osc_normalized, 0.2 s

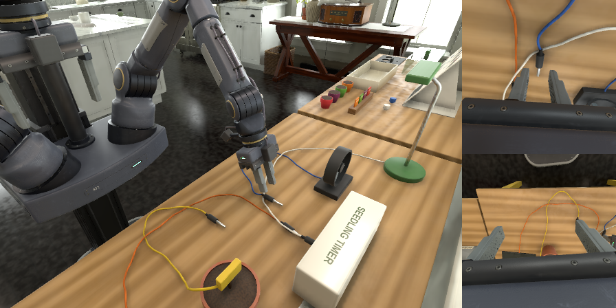R 354 -131 349, 0 0 -100, 0 100 0, 110. L 579 188 56, 34 -2 -94, 6 100 0, 30. Base. Camera 833 -281 529, -51 64 -58, 80 60 -3

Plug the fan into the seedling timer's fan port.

[0.000, 0.000, 0.000, 0.000, 0.000, 0.000, -1.00, 0.076, -0.002, -0.020, 0.000, 0.000, 0.000, 0.59, 0.000, 0.000, 0.000]
